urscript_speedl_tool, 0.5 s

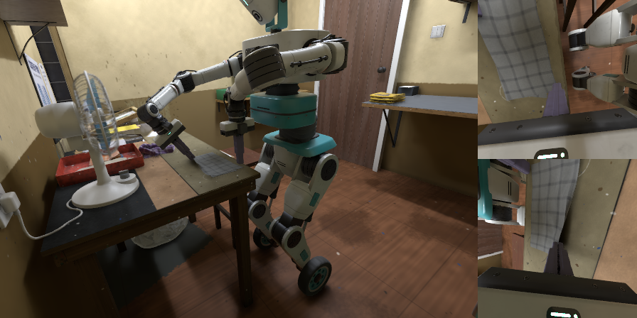R -233 358 933, 46 84 29, -71 54 -45, 2. L -16 355 849, 1 100 0, 84 0 53, 0. Base. Camera 1134, -2 38 93, 100 6 0

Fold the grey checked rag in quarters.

speedl(in_tool([0.000, 0.000, 0.000, 0.00, 0.00, 0.00]), a=5) # right
rq_move(249) # right
speedl(in_tool([0.002, 0.001, 0.020, 0.00, 0.00, 0.00]), a=5) # left
rq_move(248) # left
set_base([0.000, 0.000, 0.000])
